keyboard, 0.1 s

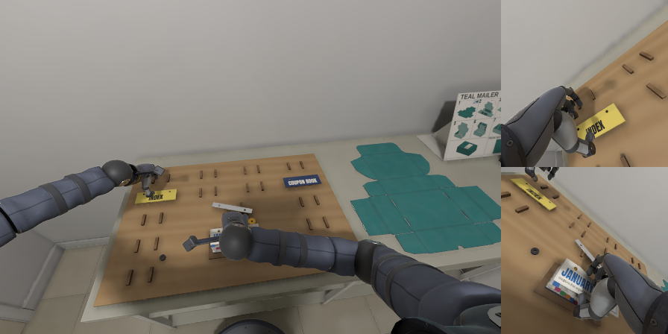R -63 619 275, -2 100 -2, -13 1 99, 24, tips 16 20 106, 16 74 107, 6 43 69, -10 41 61, -21 39 56. L -358 607 464, 0 100 0, 13 0 -99, 37, tips 15 -11 113, 15 -83 114, 6 -43 74, -10 -41 66, -22 -39 59. Base. Camera 1550, 0 73 68, 100 0 0

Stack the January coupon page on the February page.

R> f1 x1
